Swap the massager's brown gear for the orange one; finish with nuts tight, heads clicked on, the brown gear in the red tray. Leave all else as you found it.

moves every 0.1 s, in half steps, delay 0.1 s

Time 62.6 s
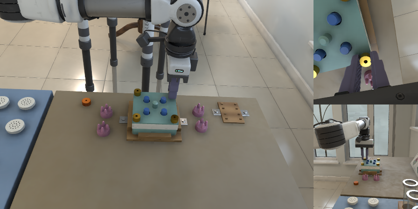C544 R522608372500600500491500600016e432558386

R499500498499376498500
R499500498499376498500e499520498
R499500498499376498500
R499500498500376500500
R499500498499376498500
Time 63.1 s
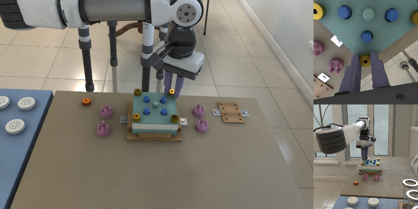C544 R521608372500600500407500536016e433562386

R499500498499376498500
R499500498499376498500
R500500497500376500500
R500500497500382500500
R500500500499412498500
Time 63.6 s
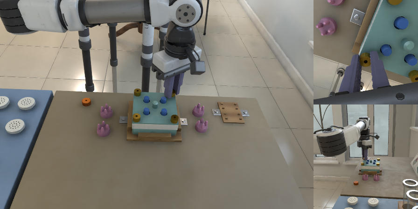C544 R521608372500600500426500432016e433564386

R500500500499450498500
R500498500498478501500
R500494500
R500492500
R500492500e498486501
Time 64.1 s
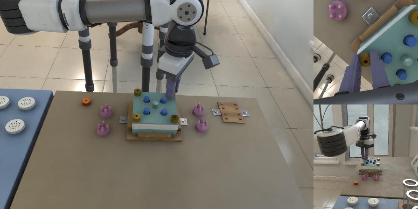C544 R521607372500600500453499412016e433564385

R500494500
hold
hold
hold
R500494500
R503488500500504500500
